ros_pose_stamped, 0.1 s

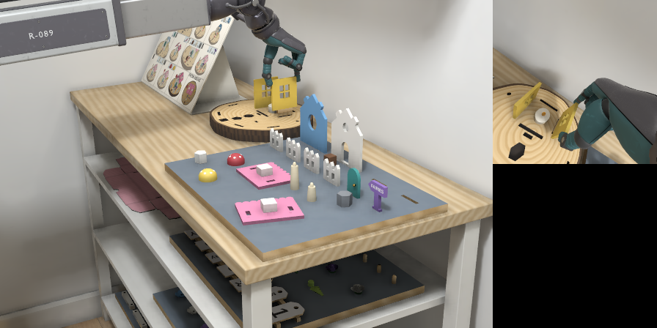R 804 -6 120, 0 8 -100, 100 -3 0, 35, tips 15 7 123, 15 82 123, 7 33 70, -8 29 64, -17 31 57. Base. Camera 16 -1348 505, 42 83 -36, 89 -46 -3
pose: {position: {x: 0.8042, y: -0.0062, z: 0.1204}, orientation: {x: -0.716, y: -0.697, z: -0.027, w: 0.029}}
gripper: {position: 0.0350}
thumb: {thumb_x: 0.0154, thumb_y: 0.0072, thumb_z: 0.1225}
index: {index_x: 0.0153, index_y: 0.0820, index_z: 0.1229}
middle: {middle_x: 0.0067, middle_y: 0.0325, middle_z: 0.0700}
ring: {ring_x: -0.0079, ring_y: 0.0289, ring_z: 0.0645}
little: {little_x: -0.0169, little_y: 0.0311, little_z: 0.0566}
base: {forward: 0.0000, left: 0.0000, turn_left: 0.000}

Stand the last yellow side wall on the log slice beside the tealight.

pose: {position: {x: 0.8046, y: -0.0062, z: 0.1190}, orientation: {x: -0.714, y: -0.699, z: -0.027, w: 0.028}}
gripper: {position: 0.0197}
thumb: {thumb_x: 0.0170, thumb_y: 0.0362, thumb_z: 0.1173}
index: {index_x: 0.0182, index_y: 0.0530, index_z: 0.1190}
middle: {middle_x: 0.0067, middle_y: 0.0326, middle_z: 0.0700}
ring: {ring_x: -0.0081, ring_y: 0.0291, ring_z: 0.0634}
little: {little_x: -0.0167, little_y: 0.0306, little_z: 0.0577}
base: {forward: -0.0001, left: -0.0001, turn_left: 0.000}
